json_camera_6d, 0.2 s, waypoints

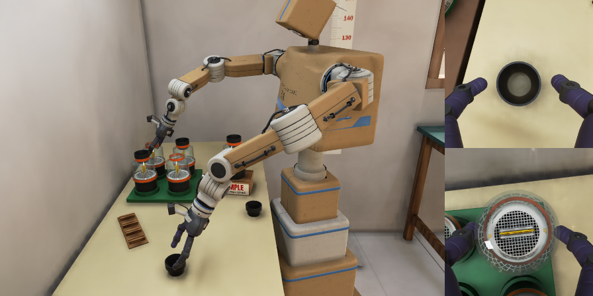R -302 10 1420, -48 76 43, 21 -37 90, 84, tips 0 -52 146, 0 49 147. L -131 298 911, -48 85 22, -20 -36 91, 74, tips 0 45 146, 0 -45 146. Base. Camera 1431, -4 -93 -37
{"right": {"position": [-0.302, 0.010, 1.420], "rotation": [-0.849, -0.528, -0.016, 0.212, -0.370, 0.904], "gripper": 0.084, "thumb": [0.000, -0.052, 0.146], "index": [0.000, 0.049, 0.147]}, "left": {"position": [-0.131, 0.298, 0.911], "rotation": [-0.852, -0.397, -0.341, -0.200, -0.355, 0.913], "gripper": 0.074, "thumb": [0.000, 0.045, 0.146], "index": [0.000, -0.045, 0.146]}, "base": [0.000, 0.000, 0.000]}

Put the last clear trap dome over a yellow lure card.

{"right": {"position": [-0.302, 0.008, 1.419], "rotation": [-0.853, -0.521, -0.019, 0.210, -0.376, 0.903], "gripper": 0.091, "thumb": [0.000, -0.057, 0.146], "index": [0.000, 0.054, 0.147]}, "left": {"position": [-0.132, 0.320, 0.920], "rotation": [-0.854, -0.397, -0.337, -0.194, -0.358, 0.913], "gripper": 0.061, "thumb": [0.000, 0.036, 0.146], "index": [0.000, -0.036, 0.146]}, "base": [0.000, 0.000, 0.001]}
